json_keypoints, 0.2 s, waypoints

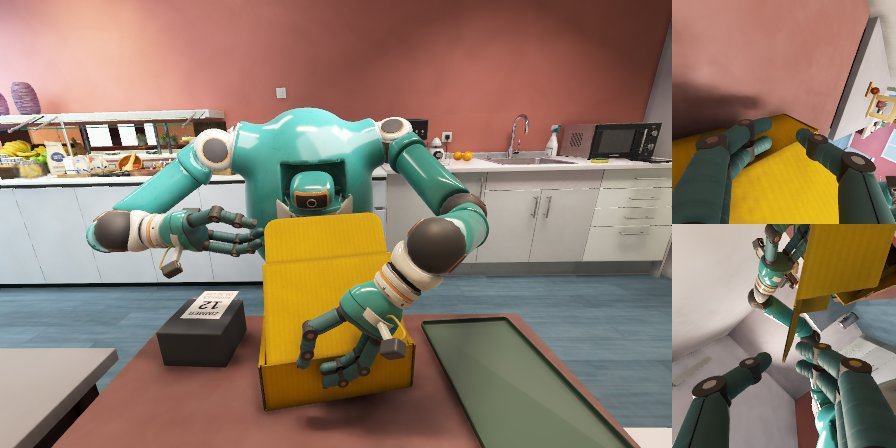R 394 -133 1048, 23 97 0, -60 14 -79, 26, tips 0 -22 146, 12 21 147, -12 21 147. L 547 -44 892, -5 -67 -74, 4 -74 67, 26, tips 0 22 146, 12 -21 147, -12 -21 147. Base. Camera 889 -68 1212, -94 15 -31, 17 99 -3
{"right": {"points": [365.6, -250.1, 1048.5, 407.4, -136.7, 1066.1, 380.1, -130.2, 1029.9], "thumb": [0.0, -22.2, 145.7], "index": [11.5, 20.5, 146.9], "middle": [-11.5, 20.6, 147.1]}, "left": {"points": [552.8, 36.9, 980.3, 547.7, -60.6, 907.0, 546.0, -26.8, 876.3], "thumb": [0.0, 21.8, 145.6], "index": [11.5, -20.9, 146.9], "middle": [-11.5, -21.1, 146.6]}, "base": [0.0, 0.0, 0.000]}

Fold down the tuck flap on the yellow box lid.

{"right": {"points": [364.4, -244.9, 1047.5, 406.2, -131.4, 1065.1, 378.9, -125.0, 1028.9], "thumb": [0.0, -22.3, 145.6], "index": [11.5, 20.6, 146.9], "middle": [-11.5, 20.7, 147.1]}, "left": {"points": [552.5, 36.9, 980.5, 547.5, -60.6, 907.1, 545.6, -26.8, 876.5], "thumb": [0.0, 21.9, 144.9], "index": [11.5, -20.7, 147.0], "middle": [-11.5, -20.9, 147.4]}, "base": [-0.1, -0.1, 0.000]}
